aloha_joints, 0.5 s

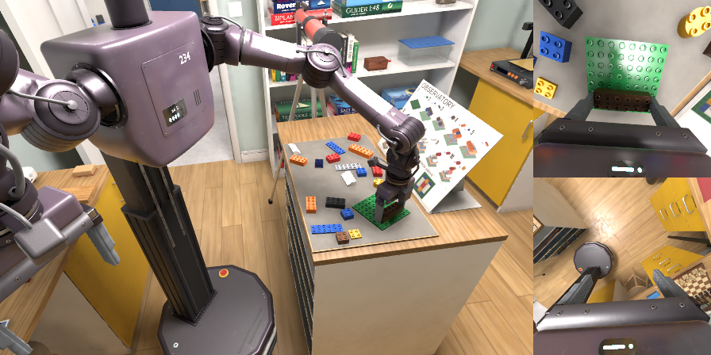R joints 29 137 -16 129 -77 43 115, 282 -420 1248, 0 0 -100, 0 -100 0, 110. L joints 75 23 -113 42 -60 11 82, 594 282 853, 1 0 -100, 53 85 1, 95. Torso joints 848. Base. Camera 595 -483 1557, -39 68 -62, 90 44 -8
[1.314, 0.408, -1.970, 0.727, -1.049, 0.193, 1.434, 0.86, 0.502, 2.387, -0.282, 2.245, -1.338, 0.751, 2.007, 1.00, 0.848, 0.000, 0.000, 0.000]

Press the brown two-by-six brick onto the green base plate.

[1.334, 0.422, -2.007, 0.773, -1.029, 0.201, 1.472, 0.95, 0.516, 2.389, -0.293, 2.252, -1.338, 0.750, 2.003, 1.00, 0.849, 0.000, 0.000, 0.000]
